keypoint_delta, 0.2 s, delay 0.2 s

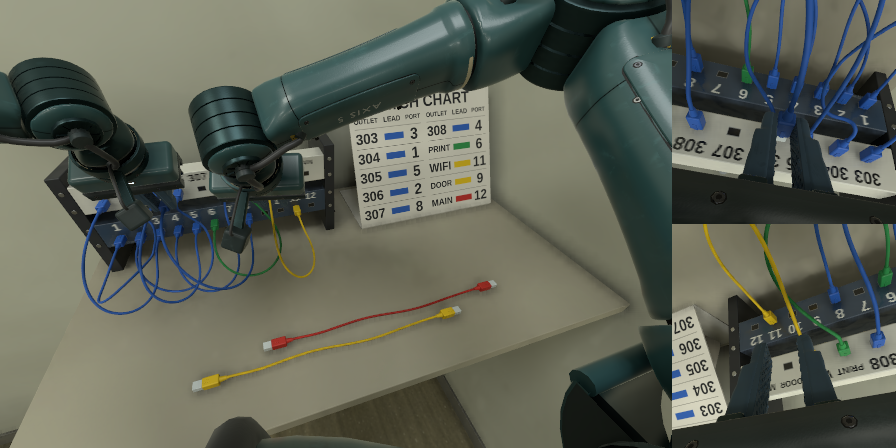R -102 253 375, -5 76 64, -100 0 -8, 23. L -278 254 370, -15 85 50, -96 0 -29, 13. Base. Head -17 39. Camera 446, 0 63 78, 100 0 0

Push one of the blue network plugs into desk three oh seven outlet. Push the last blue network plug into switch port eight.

R584509481523501492523501505 L539514530507500502495500498 B500500500
